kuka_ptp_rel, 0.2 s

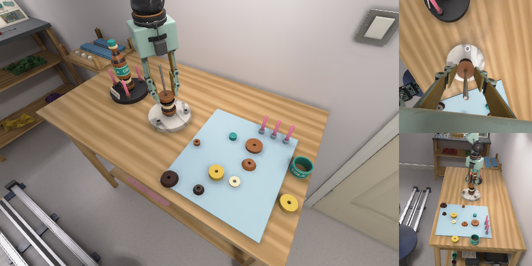R joints -10 39 106 0 34 129, 771 126 131, 0 0 -100, 87 -50 0, 57. Torso joints 151. Camera 365 -294 567, 53 36 -76, 53 -85 -3

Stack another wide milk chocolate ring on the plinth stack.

PTP_REL {A1 -0.04, A2 0.57, A3 0.05, A4 -0.01, A5 -0.62, A6 0.06}
GRIP(48.8)
